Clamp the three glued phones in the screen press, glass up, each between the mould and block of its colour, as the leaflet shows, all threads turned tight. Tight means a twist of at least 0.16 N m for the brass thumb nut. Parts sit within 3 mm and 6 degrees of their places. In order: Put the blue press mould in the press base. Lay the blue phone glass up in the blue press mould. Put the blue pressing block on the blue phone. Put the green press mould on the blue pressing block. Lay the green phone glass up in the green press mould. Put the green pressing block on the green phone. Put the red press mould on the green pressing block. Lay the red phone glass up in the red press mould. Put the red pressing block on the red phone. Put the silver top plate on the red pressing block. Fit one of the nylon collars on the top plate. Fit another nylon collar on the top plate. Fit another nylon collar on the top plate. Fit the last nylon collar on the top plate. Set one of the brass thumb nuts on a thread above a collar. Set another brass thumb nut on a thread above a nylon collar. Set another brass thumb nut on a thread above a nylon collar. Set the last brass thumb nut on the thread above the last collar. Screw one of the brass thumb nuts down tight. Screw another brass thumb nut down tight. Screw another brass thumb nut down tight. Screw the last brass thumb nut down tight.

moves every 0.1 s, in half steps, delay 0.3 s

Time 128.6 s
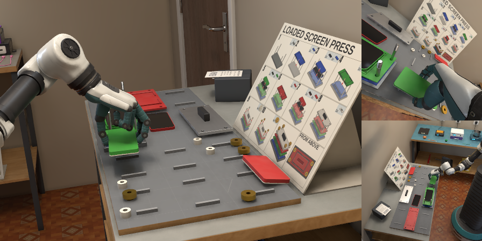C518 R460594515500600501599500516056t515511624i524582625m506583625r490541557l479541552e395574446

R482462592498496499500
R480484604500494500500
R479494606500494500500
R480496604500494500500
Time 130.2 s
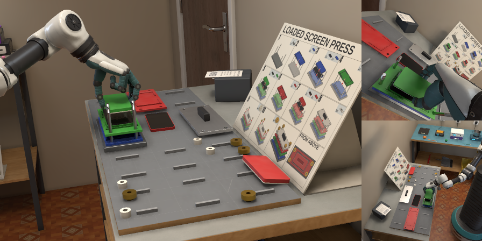C518 R451591568499600500597500524056t515511624i524582625m506583625r490542556l478542551e383559497

hold
hold
R498496499
hold
R498500499
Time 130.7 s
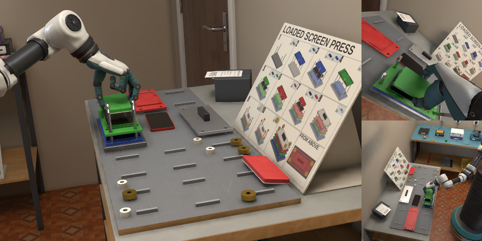C518 R451590568499600500597500524056t515511624i524582625m506583625r490542556l478542551e383559497

R497506497
R497516497
R497522497
R497522497502500501500
R499516497
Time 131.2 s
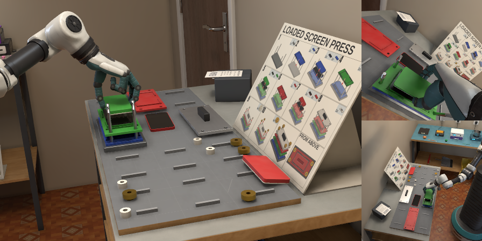C518 R451591568499600500597501524056t515511624i524582625m506583625r490542556l478542551e383559497

R498508499
hold
hold
hold
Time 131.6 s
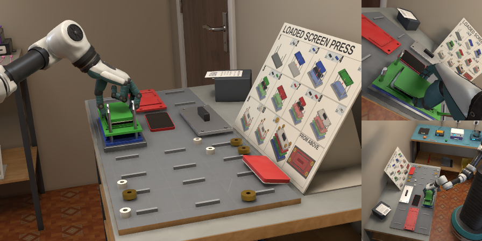C518 R451597567499600501597501524056t515511624i524582625m506583625r490542556l478542551e383561495

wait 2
Rt501508500i499496500m500496500
Rt500501500i500499500m500499500
Rt500498500i500502500m500502500
Rt500496500i500504500m500505500
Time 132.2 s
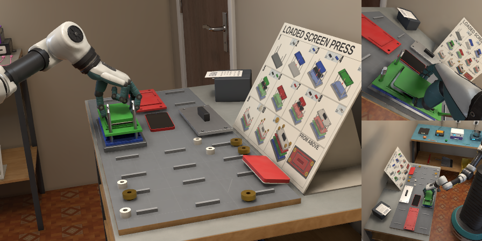C518 R451597568499600501597500524056t515511624i524582625m506583625r490542556l478542551e382561495

Rt500494500i500507500m500508500r500499502l500499501
Rr500497503l501498503
Ri500503500m500503500r500499506l501498505
Rt500499500r500500504
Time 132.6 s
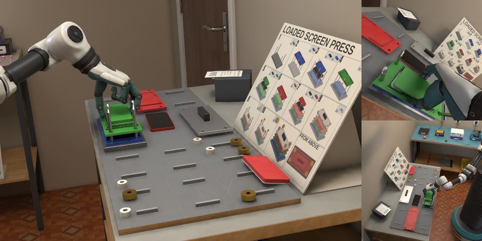C518 R451597568499600501597501524064t515507625i524586625m506586625r490542556l478542551e382561495

R498490499m500499500r500499503
R496482499r500500502l500500502
R498466499r500500502
R496450499r500500502l500500502
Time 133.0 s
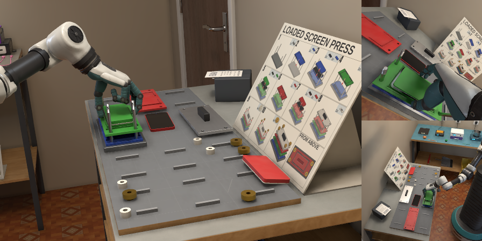C518 R451597568499600501597501524072t515503625i524590625m506591625r490540562l479539556e382561495

R498432499r500500502
R496420499l500500502
R498424499
R496444499
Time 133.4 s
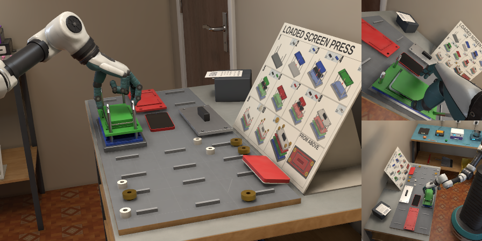C518 R451589567499600501597501524072t515503625i524590625m506590625r490540565l478539558e383560496

R498466499l501500500
hold
hold
R496498499
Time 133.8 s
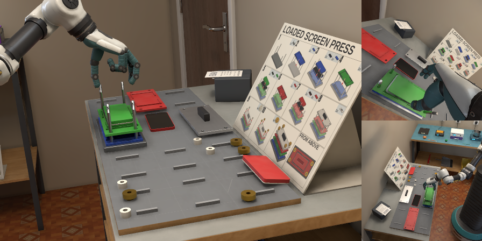C518 R451576567499600501597501524072t515503625i524590625m506590625r490540566l478539560e384557499

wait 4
R496496499
hold
hold
hold
R496496499 B502501500
B506502500
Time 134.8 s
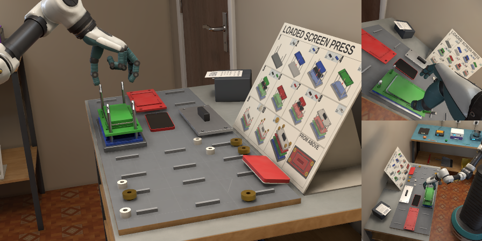C518 R451576567499600501597501524072t515503625i524590625m506590625r490540566l479539560e384556500

B513504500
B520507500
B526509500
B532511500
B536513500
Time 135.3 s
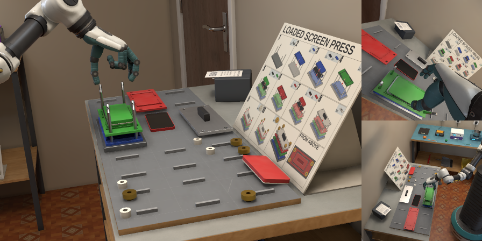C518 R451575569499600501597501524072t515503625i524590625m506590625r490540566l479539559e385556502

B540514500
B543515500
B545516500
B546516500
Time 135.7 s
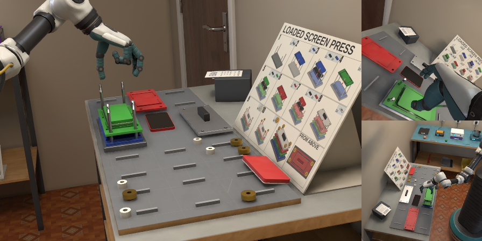C518 R453575584499600501597501524072t515503625i524590625m506590625r490540566l479539560e386556516

B547516500
B545515500
B543515500
B540514500
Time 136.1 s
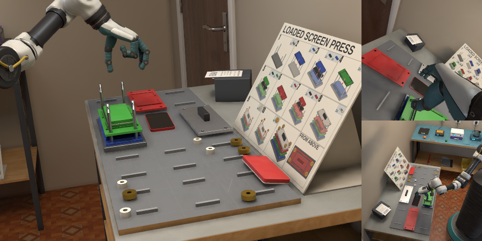C518 R455576604499600501597501524072t515503625i524590625m506590625r490540566l479539560e389556537

B536513500
B531510501
B526509501
B520507500
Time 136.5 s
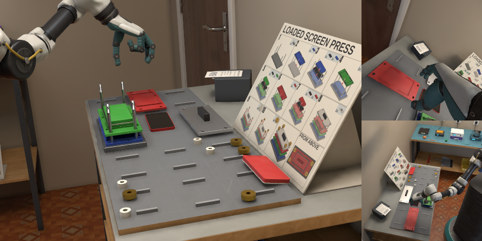C518 R458576624499600501597501524072t515503625i524590625m506590625r490540566l479539560e391556556

B513505499
B506502500
hold
hold
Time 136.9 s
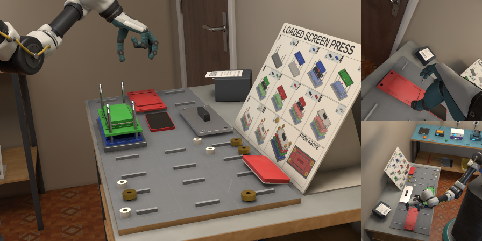C518 R459576637499600501597501524072t515503625i524590625m506590625r490540566l479539560e393557568

hold
hold
hold
hold
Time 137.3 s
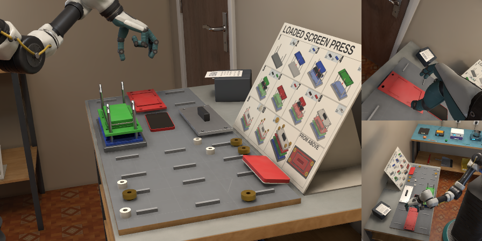C518 R459575638499600501597501525072t515503625i524590625m506590625r490540566l479539559e393557570

hold
R497496497
hold
hold
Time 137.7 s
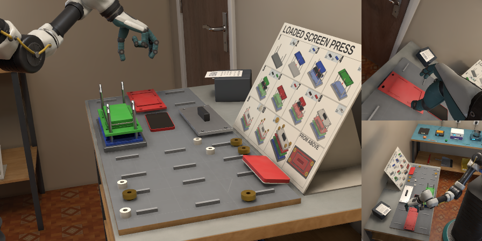C518 R460576638499600501597501525072t515503625i524590625m506590625r490540566l479539559e393556570

R506496496t500491500i500509500m500509500
R514500493498500499500t500488500i500513500m500513501
R514520493t500490499m500511500
R509544493499502497500
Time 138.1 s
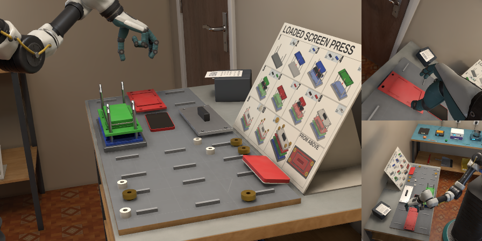C518 R460576638499600501597501525072t515503625i524590625m506590625r490540566l479539559e393556570

R504568495
R499580497
R498576499
R496564499
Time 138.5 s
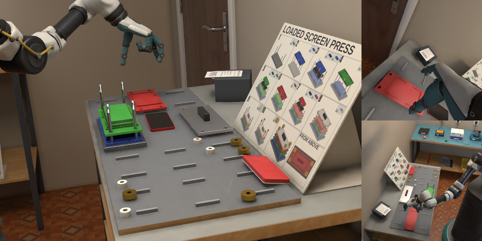C518 R463581637500600500597500524096t515491624i524603625m506603625r490540566l479539559e394557569

R496542499
R496526499
R498508499
hold
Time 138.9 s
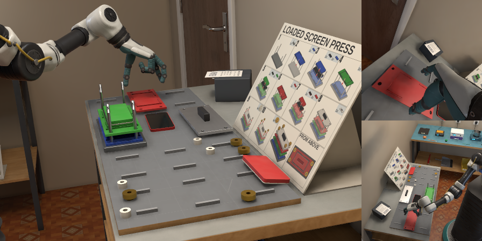C518 R463597637500600500597500524096t515491624i524603625m506603625r490540566l479539559e393560565

hold
hold
hold
R498506499
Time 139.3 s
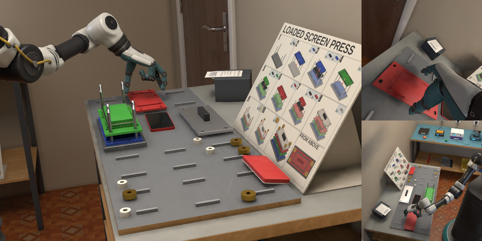C518 R463601636500600500597500524096t515491624i524603625m506603625r490540566l479539560e393561565

R497516501
R497526501
R497530501
R496526499
R497518497
R498508499
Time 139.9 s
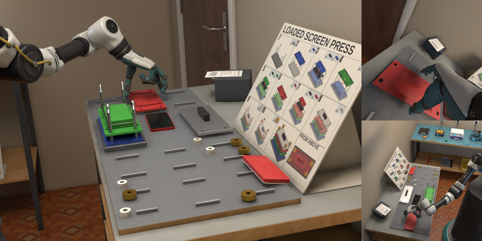C518 R463605637500600500597500524096t515491624i524603625m506603625r490540566l479539560e393561565

hold
R498496499
hold
hold
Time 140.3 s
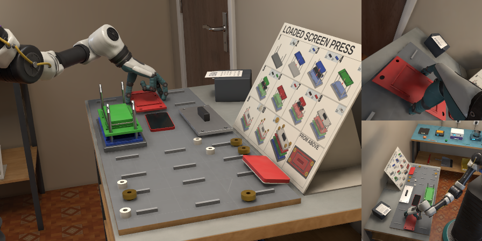C518 R463610637500600500597500524096t515491624i524603625m506603625r490540566l479539560e393561564

hold
Rt500512501i500489500m500488500
hold
Rt500503500m500495500
Rt500508502i500501501
Rt501524502i499495502m500492500r500501498l500500498
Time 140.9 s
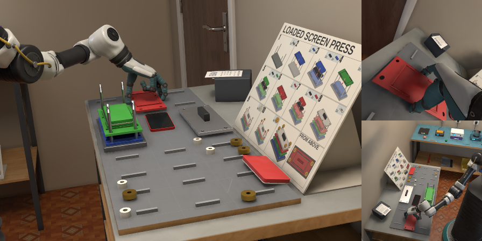C518 R463610637500600500597500524087t515495624i524597626m506597625r490540566l479539560e393561564

Rt502537500i499487502m500485499r500500497
Rt502537499i499482502m500481499r500500497l501500497
Ri499481502m500480499r500500497
Rr500500497l501501498
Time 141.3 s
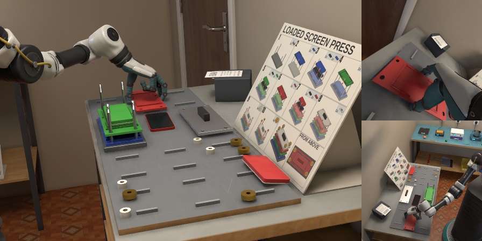C518 R463609637500600500597500524085t515498625i524598626m506597625r490540564l479539558e393561564

Rt501536498r500500497l500500498
Rt501537498r500500497l500500498
R496490499
R496480499r500501498l500501498
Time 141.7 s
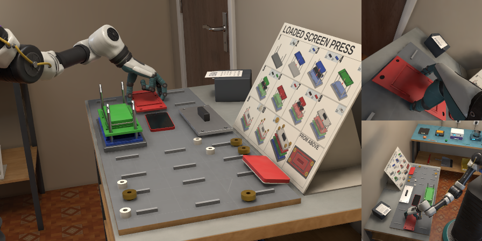C518 R463609637500600500597500524084t516498625i524597626m507597625r490540561l479540555e393561564

R498460499
R497438501
R497414501r500501499l500501498
R498400499
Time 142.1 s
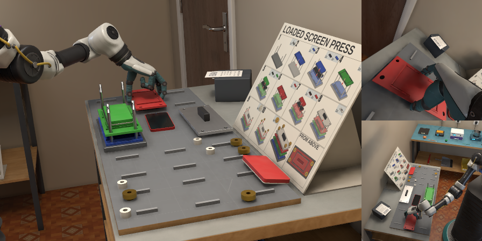C518 R463607637500600500597500524084t515498625i524597626m507597625r490540558l479540553e393561564

R498396499
R496404499r499501499
R496420499
R498446499
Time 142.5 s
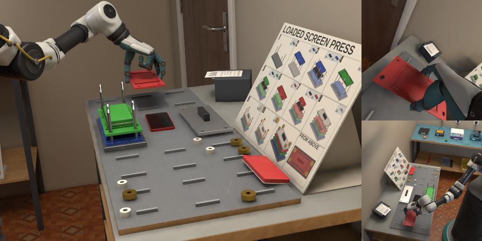C518 R463590637500600500597500524084t515498625i524597626m507597625r490542557l478541551e393560566

R498468499
hold
hold
hold
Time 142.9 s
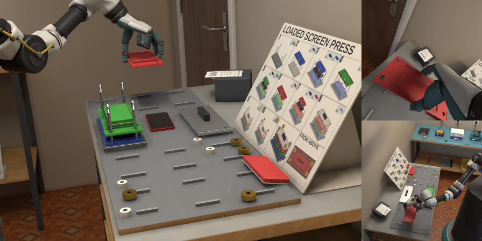C518 R463576637500600500597500524084t515498625i524597626m507597625r490542556l478541551e395556569

B501501495
B505504481
B509507463
B512509452
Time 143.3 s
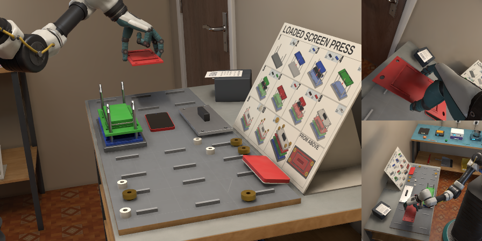C518 R463575637500600500597500524084t515498625i524597626m507597625r490542556l478541551e395556570

B512509450
B510507460
B506504477
hold
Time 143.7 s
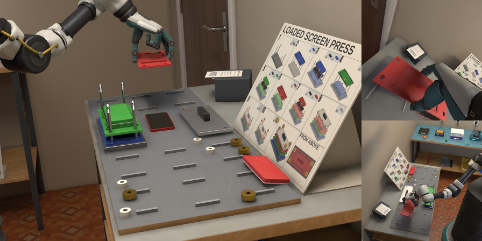C518 R473575626500600500599500512084t515498625i524597626m507597625r490542556l478541551e397556567

hold
hold
hold
hold
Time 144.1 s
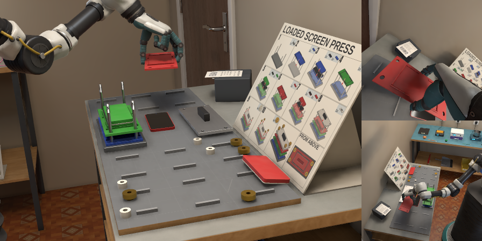C518 R478576620500600500600500507084t515498625i524597626m507597625r490542556l478541551e399556565

hold
hold
hold
hold
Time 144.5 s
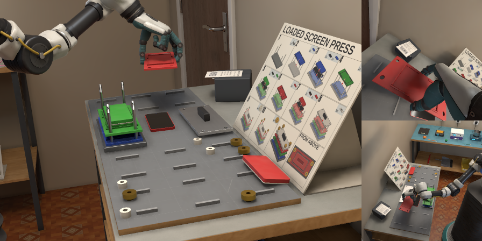C518 R478576619500600500600500507084t515498625i524597626m507597625r490542556l478541551e399556565

hold
R492496488
R486496475500498500500
R478496452500494500500
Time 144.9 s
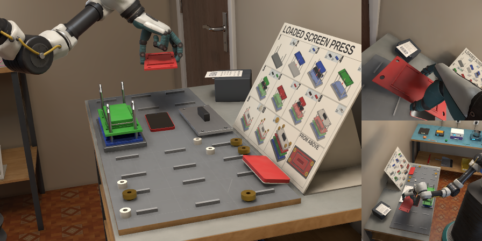C518 R478576619500600500600500507084t515498625i524597626m507597625r490542556l478541551e399556565

R470494434500492500500
R464496417500492500500
R462494407500492500500
R459496404500490500500
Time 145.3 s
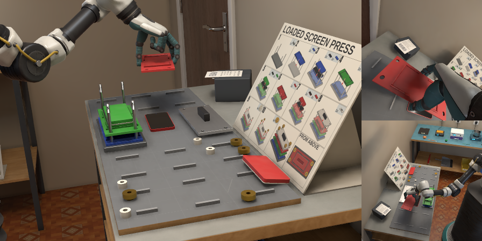C518 R475576612500600500600500509084t515498625i524597626m507597625r490542556l478541551e398560561

R459496404500490500500
R459496404500492500500
R460496406500492500500
R463496414500492500500
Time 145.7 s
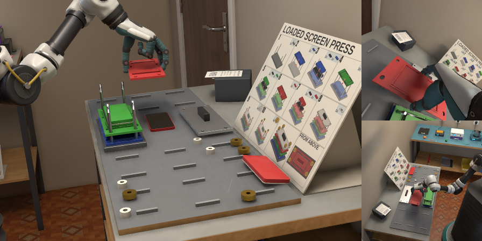C518 R467576593500600501599499516084t515498625i524597626m507597625r490542556l478541551e395570545

R468496425499492502500
R476504452
R487512480
R495508496
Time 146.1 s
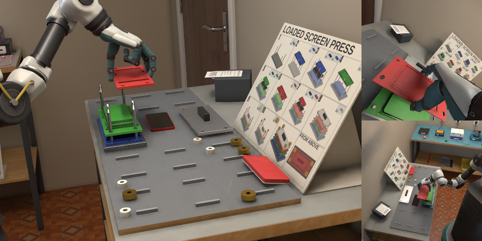C518 R460575574501600501598499522084t515498625i524597626m507597625r490542556l478541551e395575521

R499500502498498499500
hold
R499498502500500500500
hold
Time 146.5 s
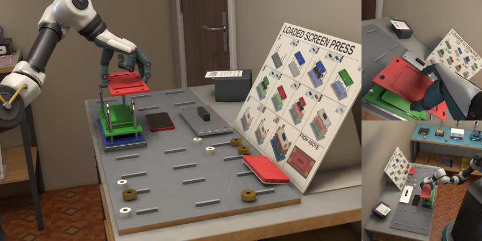C518 R458577568500600501597500523084t515498625i524597626m507597625r490542556l478541551e396574508

hold
R497496503
hold
hold
